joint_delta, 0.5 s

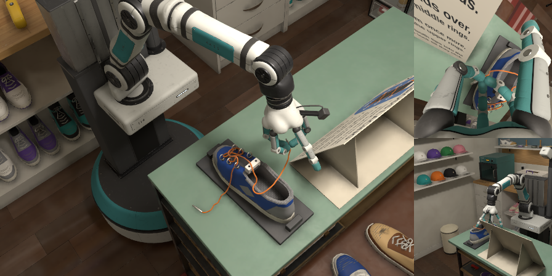R joints -10 21 71 -3 72 125, 692 99 159, 28 0 -96, -40 -91 -12, 2, tips 0 -8 134, 97 -31 142, 6 7 134, -7 8 134, -94 -30 142. Torso joints 453. Base. Camera 1087 -420 1114, -48 33 -81, 66 75 -8

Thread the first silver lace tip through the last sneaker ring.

R496414629488411360498t500504496i500500500m496496496r504496496l500500500 B500500500
